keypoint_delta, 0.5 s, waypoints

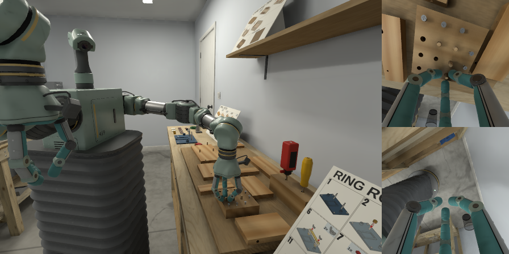R -261 148 295, 0 100 0, -72 0 -70, 16, tips 0 -16 147, 14 8 146, -14 8 146. L 120 386 582, 0 100 0, 83 0 -56, 16, tips 0 16 146, 14 -8 147, -14 -8 147. Base. Camera 462, 0 22 97, 100 1 0

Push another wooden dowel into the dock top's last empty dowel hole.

R500500500503500503496500497t500500500i500500500m500500500 L500501499491499507509499495t500494500i495502499m504503500 B500500500
